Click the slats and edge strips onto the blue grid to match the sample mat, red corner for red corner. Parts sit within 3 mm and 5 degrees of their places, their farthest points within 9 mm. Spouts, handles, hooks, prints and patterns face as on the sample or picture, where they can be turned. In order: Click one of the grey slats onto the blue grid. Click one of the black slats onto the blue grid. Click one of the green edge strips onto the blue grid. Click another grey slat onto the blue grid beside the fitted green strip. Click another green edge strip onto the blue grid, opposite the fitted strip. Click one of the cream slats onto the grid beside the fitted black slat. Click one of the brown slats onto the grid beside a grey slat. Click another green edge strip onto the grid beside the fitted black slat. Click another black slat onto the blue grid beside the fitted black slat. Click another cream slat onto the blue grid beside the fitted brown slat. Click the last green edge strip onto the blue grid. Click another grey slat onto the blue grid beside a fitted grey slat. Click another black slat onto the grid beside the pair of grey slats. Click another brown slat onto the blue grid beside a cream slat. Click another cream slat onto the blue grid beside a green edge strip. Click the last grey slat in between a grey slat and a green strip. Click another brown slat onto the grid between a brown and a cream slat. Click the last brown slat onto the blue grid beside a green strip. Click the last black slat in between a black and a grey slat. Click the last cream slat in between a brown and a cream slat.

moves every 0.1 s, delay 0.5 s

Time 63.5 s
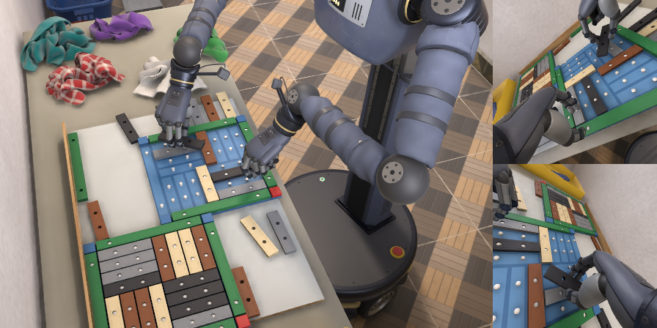C547 R457749503498600497472497404023t515527624i523564625m506565625r490543556l478542551e478699606 L504750474507600503591492540035t515478625i524428626m507428625r490460566l479461560e570688414

R528511491499481499500t502521494m499492497 L498511463499495502500
R520511493499484499500t502520494i498489497e495499490 L498511473499496501500
R513509495499489500500t502519495i498490497m499493498 L499509483499497501500
R506505498499494500500t502518495 L500505492
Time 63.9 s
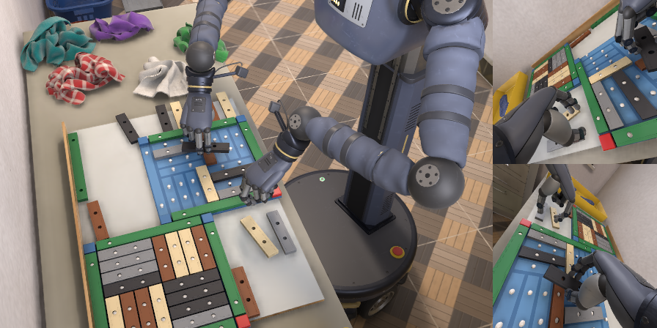C547 R475750496500600496504496400022t515527624i524563625m507564625r490543556l478542551e477700602 L503751451504600502588496548035t515478625i524428626m507428625r490460566l479461560e581682408

Rt502517495m500494498
Rt502516495i499490497
Rt502515496i499491497
R500500501t502516495i499490497
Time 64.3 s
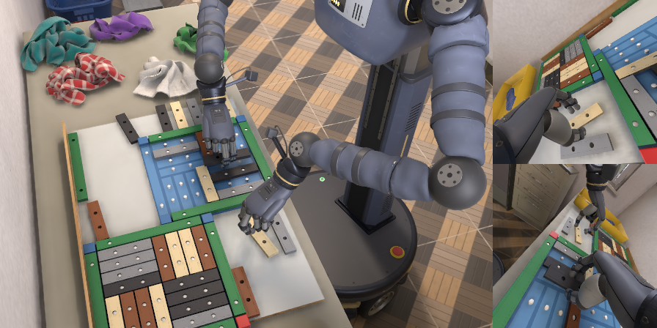C547 R484754493501600495525494403023t515527624i523564625m506564625r490543556l478542551e475701597 L502755439502600501585498553035t515478625i524428626m507428625r490460566l479461560e585680406

R501500502t502518495m500493497 L499504501
R502501502500501500500i499489497 L499508501
R502503501t502519495 L500509500
R501504501 L500509500
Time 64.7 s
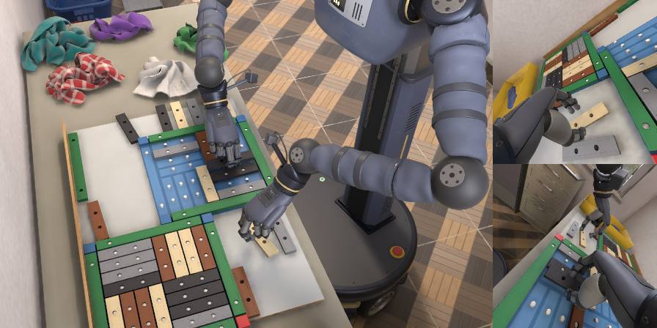C547 R485755493502600494528494404023t515526624i523564625m506565625r490543556l478542551e475701597 L502756437501600501585498553035t515478625i524428626m507428625r490460566l479461560e585680406

R500505500 L500509500
R500506500t501514496i499492497m500495498 L500508500
R501505500t500505499i499497499m500498499 L500506500
R501504500t500499500i500501500m500501500 L500504500t500495500i500506500m500504500
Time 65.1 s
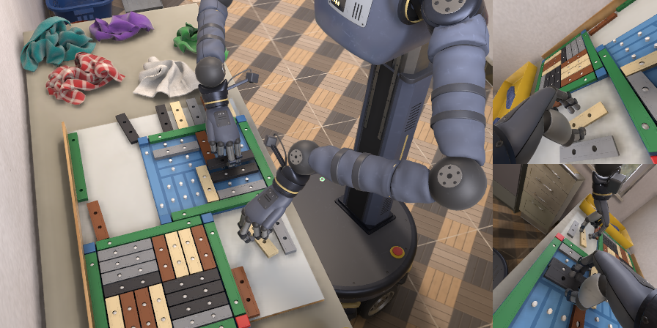C547 R485756493501600494528494404023t515526624i524564625m506564625r490543556l478542551e476701597 L502759437501600501585498553035t515478625i524428626m507428625r490460566l479461560e585681407

R500503501t500498500i500503500m500502500 Lt500494500i500507500m500505500
R500502501t500498499i500504500m500504500 L501503501m500505500
R500498500505500501500t500497499i500506500m500505500 L501504501t500498500i500504499m500501500
R499493501509500503500t500496500i500509501m500508501r500500503l500498504 Lt500491498i499508498m500504499r500500499l500499499
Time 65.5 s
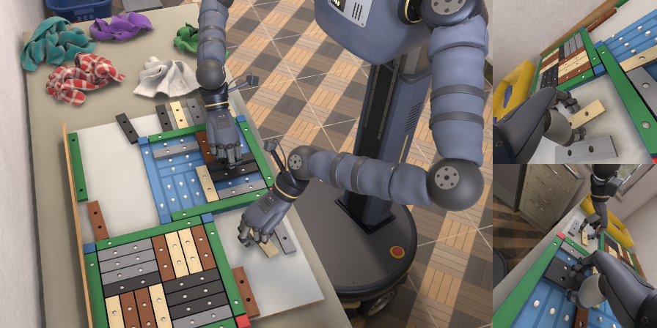C547 R485758493502600494528494404023t515526624i524563625m507565625r490543556l478542551e476702597 L502761438501600501585498553035t515478625i524428626m507428625r490460566l479461560e585683408

R498492507512500503500t500499501r500499504l500499503 Lt501481494i498513497m499509497r500500497l501500497
R496495513512500503500i500503501m500503501r500498507l501498506 Lt502474491i498516495m499512495
R496502512508500502500r500499504 L503502502t502477492m499512495r500500497l501499497
R498507506i500499500m500499500r499501503l500500503 L503499502t502479493i498516495m500513495r500500497l501499497
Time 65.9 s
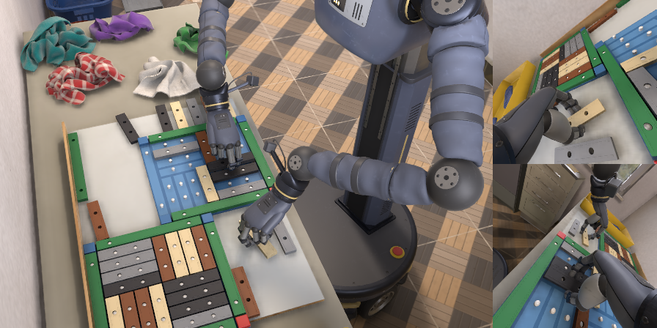C547 R485758494501600496528496404030t515523624i524567625m507568625r490543556l478542551e476702597 L501761437501600500585499553027t515474625i524431626m507432626r490460566l479461560e585683408

R500510502501500500500r499500502l500500502 L502493501i498514496m500512496
R500514502l500500502 L500487500t502479493r500500497l500500498
R500517503 L499485500t501480494i498512497m499510497r500499497l500500498
R499520504i500503501m500503501r500500501 L499485500t501482494i499511497l500500498
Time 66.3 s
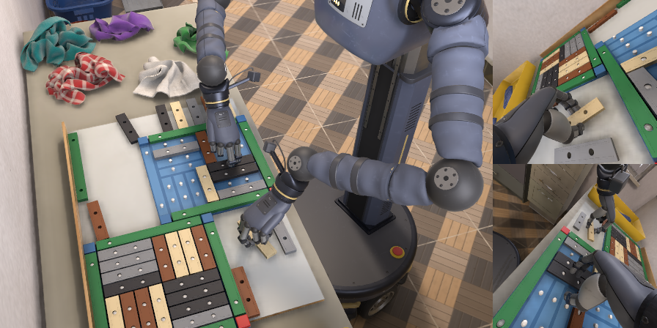C547 R484756498497599511527512405037t515521625i524573626m507573626r490541562l479539557e474700594 L501762437501600500585499553022t515470624i524433626m506433625r490460563l479461557e585683408

Ri500505502r500500501 L497484504500501500500t501484495m499509497r500499498l500499498e497492496
R498516507m500507502 L494484509t501485496i499510498m500508497r500499498l500499498
R498505507i501509503m500508503r500499501 L491487516500502500500t501486496i499509498m500507497
R497494506504501501500t500502500i501507503m500504502 L490491521500503500500t501487496i499508498r500499499l500499499
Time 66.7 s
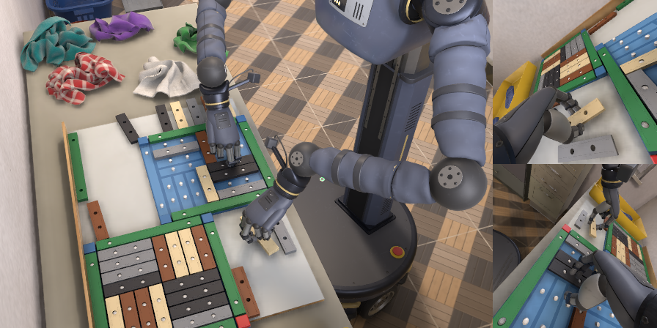C547 R484757497497600509527510404032t515521625i523568624m506568624r490541564l478539559e474701594 L502756438501600501585499553022t515471624i523434626m506434625r490460559l479460554e585681407

R492487504502505501500i501503501m500502501 L490495524500503500500t501488497i499507498m499506498r500499499
R486483501500510500500t500501500i500499500m500498500 L490497527t501489497i499506498m500505498
R478485501499514500500i500497500 L491499528499502501500t501488497r499499499e479508509
R471491502498517500500i500498500m500498500 L490500527499503501500t502487496i499507498
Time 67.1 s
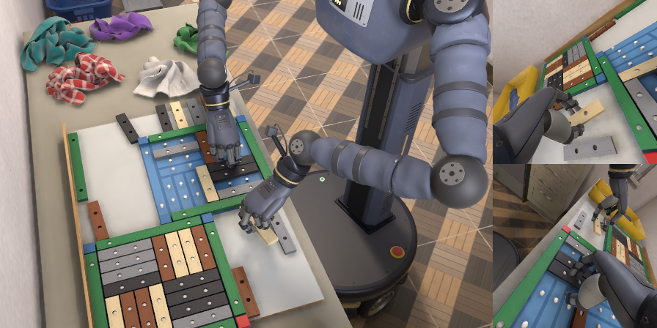C547 R484757498498599510527510404034t515522625i523570625m506571625r490541565l478539559e474701594 L501751442501600501586499552023t515472624i524434626m507434625r490459557l478459552e583679406

R465496502497518500500 L490500527t502485496m499506498
R463499502497518500500 L490500527500502501500t502484496i499508498m499507498
R462500502497518501500 L490500527500503501500t502482495i499509498m499508497
R463500502498519501500 L490500527500503501500e479508514
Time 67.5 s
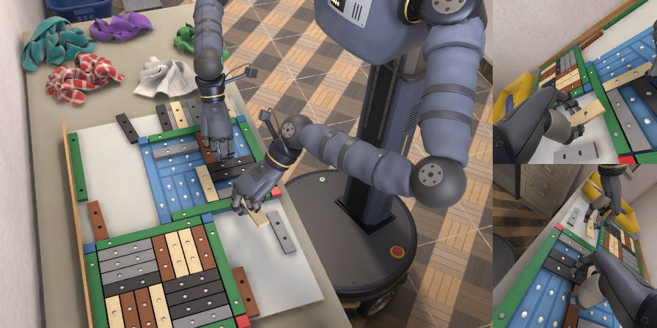C547 R477751499499599510511510401034t515523625i524572626m506572626r490540566l478539559e473699596 L496749454500600500588500548023t515472624i524434625m507434625r490458556l478458551e575683410

R463500501498519501500 L490500527499502501500t502483495i498510497e478507514
R463500501497518501500 L490500527499502501500t502484495i498509497e479507516
R462500502497518501500 L490500527500503500500t502485496
R463500502497518502500 L490500527500503500500m500507498
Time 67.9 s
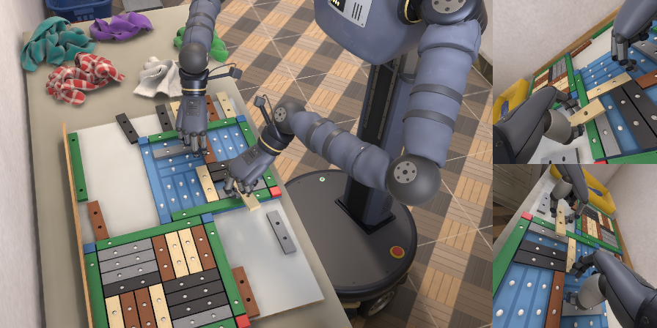C547 R463750500501600507487507401033t515523625i524571626m506571626r490540566l478539559e473698600 L492749465499600500589501545023t515472624i524434626m506434625r489457556l478458551e567687415

R463500502498518502500 L490500527500502501500t502483495m500507497
R463500502498518502500 L490500527500502501500t502482495i499510498
R463500502498519502500 L491500527500502501500m500508497e482505518
R463500502498519502500 L490500527500503501500
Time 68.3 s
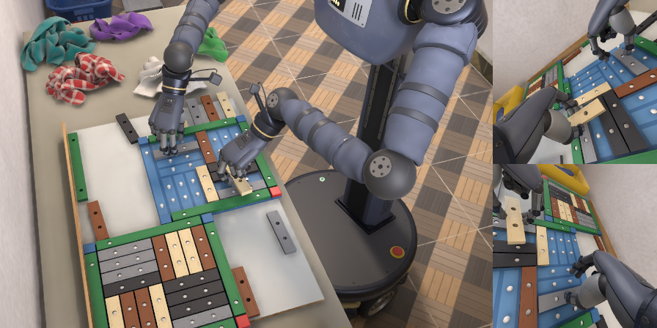C547 R446750501502600502460503408033t515523625i524571626m506571626r490540566l478539559e474698600 L488749476498600499591502542023t515472624i523434625m506434625r489457556l478458551e558690422

R463500501498518503500 L490500527499503501500t501483495
R463500501498518503500 L490500527499502501500t501485496i499509498m499507498
R464500501499518503500 L490502527500502501500t501486496i499508498m499506498
R464501502499518503500 L490504527500503501500t501487497e486503521
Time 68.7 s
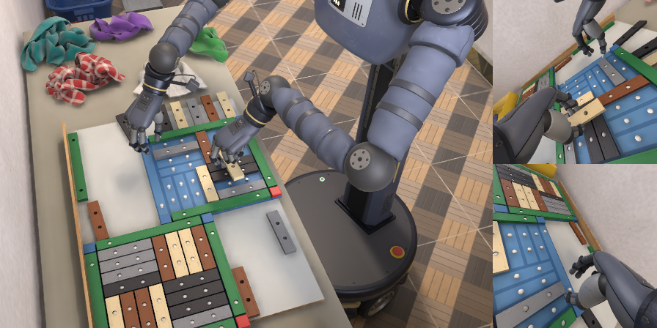C547 R430750502500600499437499423033t515523625i524571626m506571626r490540566l478539559e474700596 L483749488497600499592503539023t515472624i524434626m506434625r489457556l478458551e551694430

R468506501499518503500 L492508524500503501500t501488497i499507498m500505498e488503519
R472511501499518503500 L493511521500502501500t501489497e491505518
R480511500499515503500 L495512515500502501500i499506498
R487508500500511502500 L497509510
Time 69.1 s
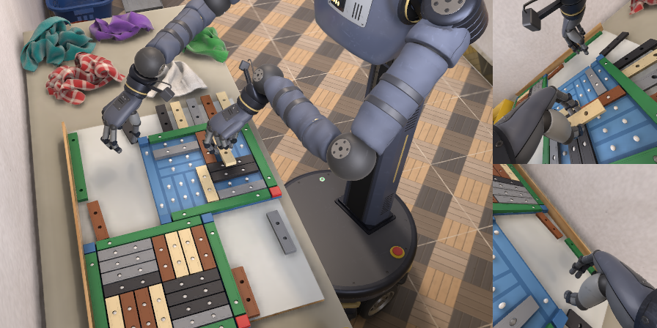C547 R414750502496600497418495443033t515523625i524571626m506571626r490540566l478539559e474702589 L479750500496600498593505535023t515472624i524434626m506434625r489457556l478458551e544696439

R494504500500506501500 Lt501488497
L500501502t502485496i499508498m500506498
L500500500t502483496i499509498m500507498
Lt502483495
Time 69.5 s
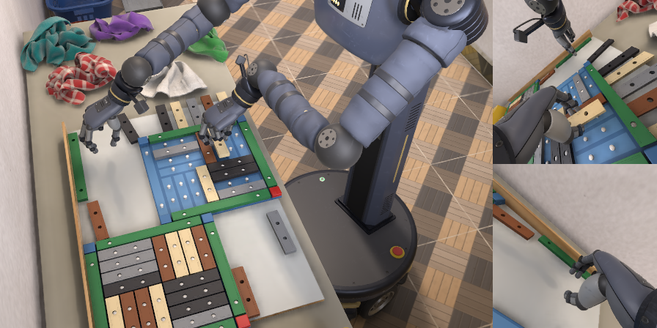C547 R401755503491600497406491467033t515523625i524571626m506571626r490540566l478539559e474704580 L476754509494600498595506532023t515472624i524434626m506434625r489457556l478458551e540698447

hold
Rt515507500i501509500m500505501r500500502
Rt540525492i502535496m500525504r500498515l501499506
Rt551545477i502557484m500557495r497523547l497508530
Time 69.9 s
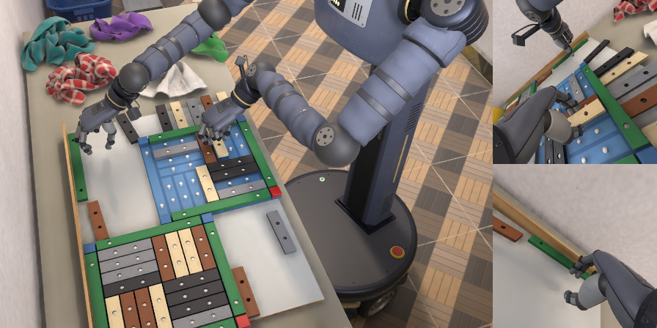C547 R400755503491600497405490471033t515523625i524571626m506571626r490540566l478539559e474704578 L475755510494600498595506531023t515472624i524434626m506434625r489457556l478458551e540698448

Rt537559461i501556476m498571479r492574548l487541544
Rt502561455i500535478m498555474r493604514l480578523
Rt487541469i500517485m498534477l482574497
Rt489517488i500505496m499521487r500530486l493539487
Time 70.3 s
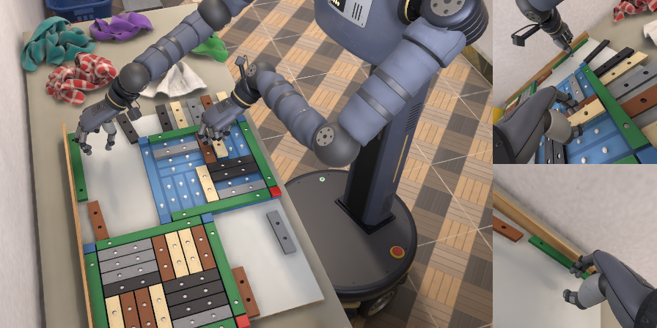C547 R400755503490600497405490470036t531530625i525583626m506578628r490539570l479539560e475705578 L476755510494600498595506532023t515471624i524434626m507434625r489457556l478458551e540698448

Rt495501501i501497503m499512492r501503497l499512491
Rt496492510i502486513m499469504r502472516l501495504
Rt489485515i503482514m500424481r505422508l507462514
R497499500t480480515i502478514m500419449r507403469l516425495
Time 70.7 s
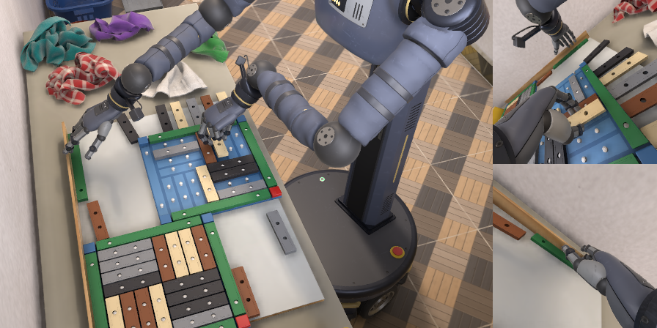C547 R402756503492600498405491470018t563599577i526638602m505625624r482634607l460607598e475705578 L476755510494600498595506532023t515471624i524434626m507434625r489457556l478458551e540698448

Rt479484510i501486508m499448441r505429444l517429464
Rt486491504i500490505r503475447l520462453
Ri500494503l508493471
Rt498498500i500495502m500500494r500501493l500499489
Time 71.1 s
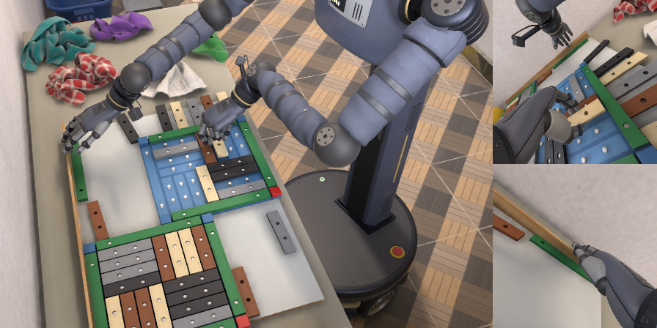C547 R400755503491600497405490470000t554595585i528629611m506591627r485607619l461607598e474704578 L475755510494600498595506532023t515471624i524434626m507434625r489457556l478458551e540698448

R500501500m500501496r500500498l500500496 Lt502486496
R500507499l500500498 L500502500t502488497i499508498m499507498
R501513498t500499500r500500499l500500498 L501505500500500499500t502489497m499506498
R501515498l500500498 L501506500t501490497i499507498m500505498
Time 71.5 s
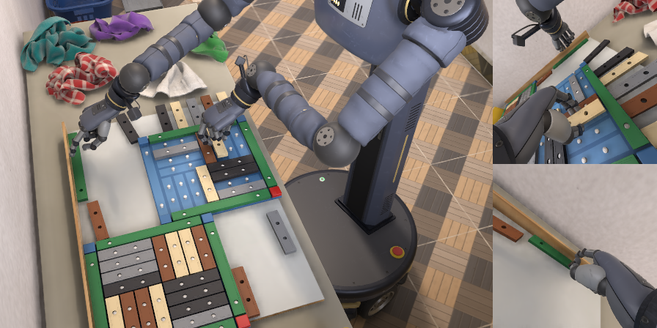C547 R400755503490600497405490470000t534580594i529613620m505539568r490537561l479537560e474705578 L476755510494600498595506532023t515471624i524434626m507434625r489457556l478458551e540698448

R500514500 L501506500t501492498i499505498m500503498
R500513500499500501500l500501499 L500505500t500497500i500502500m500501500
R501511500 L500503500t500500501i500499500m500499500
R504507502e501501502 L501503500t500501500i500497501m500497501
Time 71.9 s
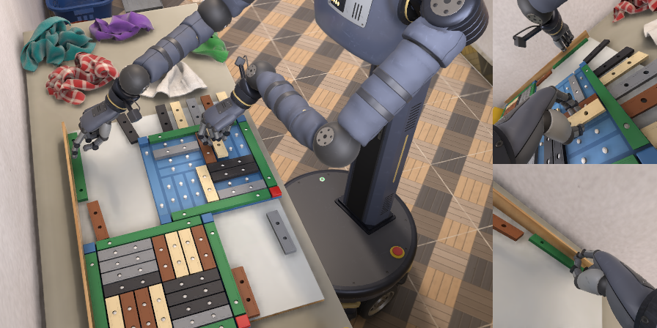C547 R400758503491600497405490470000t533578594i529610621m505540564r490537559l478537556e475705577 L476756510495600498595506532023t516472624i524434626m506434625r489457556l478458551e540699448

R507506503i500499501e501501506 L500503500t500502499i500495500m500496500
R509505504i500498501 L499499499502500495500t500503499i500494500m500495500
R512503504 L501494500503500491500t500505499i500492500m500493500r500501504l501502502
R514503505 L507493502504500489500t500503500m500496500r500501503l501502505
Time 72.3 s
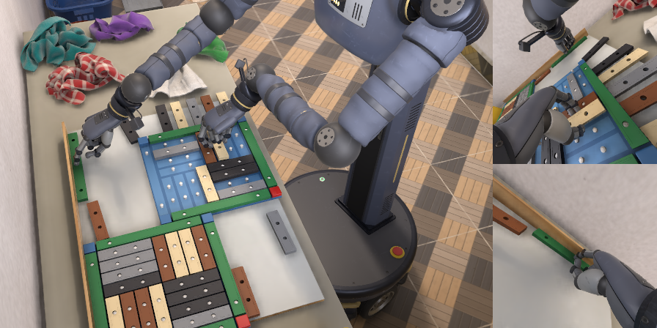C547 R400763502489599496405489470000t533578594i529611621m505540564r490537559l478538555e476706576 L476758510495600498595506532025t515474625i524434626m506434625r489457556l478458551e541699448

R514502505i500491504 L512495504504500489500i500499500m500499500r500502507l500501504
R515502505i499490505 L511502503502500493500r500501504l500501503e499498499
R514501505i499489505 L505508502501500497500m500501500l500500502
R509497504 L501510500i500501500r500500502
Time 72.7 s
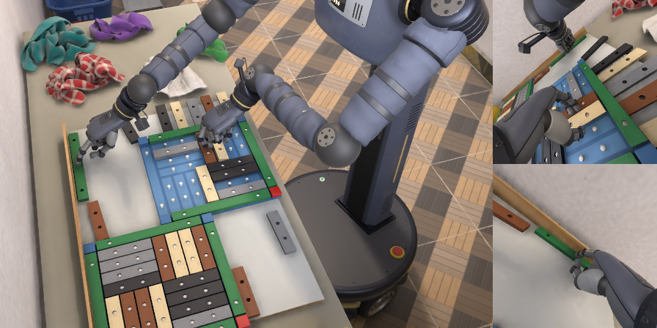C547 R403764503489599496405488470000t533578594i529617618m505540564r490537559l478538555e478707579 L476757510501600500595499532034t515477624i524428626m506428625r489458556l478459551e540699448

R503492502i500492503 L502514500l501500502
R500487501i500494502 L502517500r500500502
R497484498501500498500i500498500 L503520500r500500502l501500502
R489486490502500494500i500503499 Li501496502
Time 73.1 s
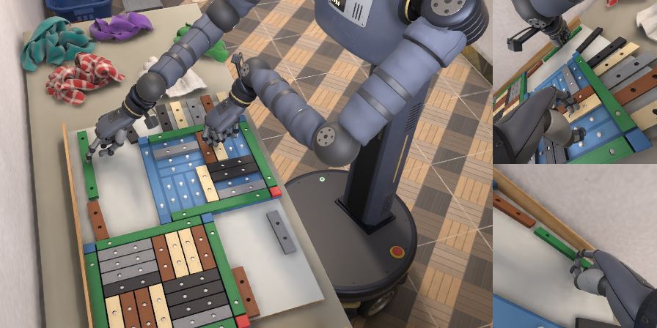C547 R409763505488599496405488470000t533578594i529614620m505540564r490537559l478538555e480709583 L480756512511599504594488532036t515479624i523428625m506428625r490459562l478461556e540698448

R482491482503500490500i500504498 L506517501i502494502m501495502r500500502
R486496486503500492500 L506506501i502493503m501494503l500500501
Ri500502499 L506494499i502492503m501493503
L507487493
